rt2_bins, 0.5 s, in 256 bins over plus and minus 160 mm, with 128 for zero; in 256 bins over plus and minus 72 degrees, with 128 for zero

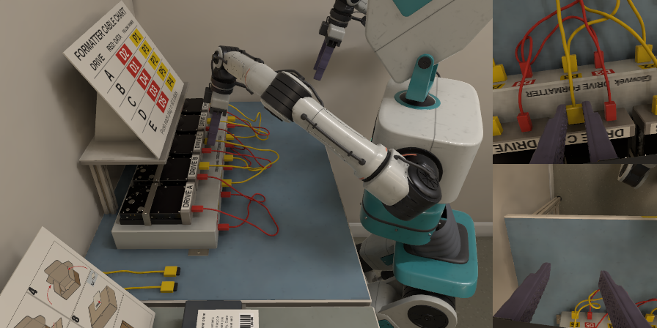R 377 -321 212, 25 7 -96, -26 97 0, 70. L 604 41 103, 21 10 -97, -40 92 0, 23. Base. Camera 118 886 722, 32 -74 -60, -92 -39 -1

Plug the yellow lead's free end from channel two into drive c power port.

0 128 128 128 128 128 128 116 122 126 128 128 128 128 255 128 128 128
